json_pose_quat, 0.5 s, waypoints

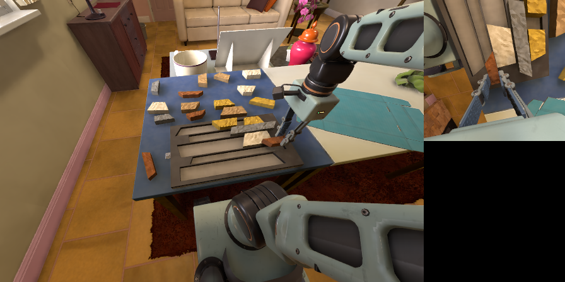R 237 -168 876, 0 0 -100, 100 1 0, 25. Base. Camera -8 122 1252, 58 -10 -81, -18 -98 0
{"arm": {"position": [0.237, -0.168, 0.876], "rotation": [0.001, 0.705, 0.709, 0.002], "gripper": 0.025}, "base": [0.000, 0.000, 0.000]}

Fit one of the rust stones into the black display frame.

{"arm": {"position": [0.232, -0.170, 0.868], "rotation": [-0.001, 0.707, 0.708, -0.003], "gripper": 0.013}}
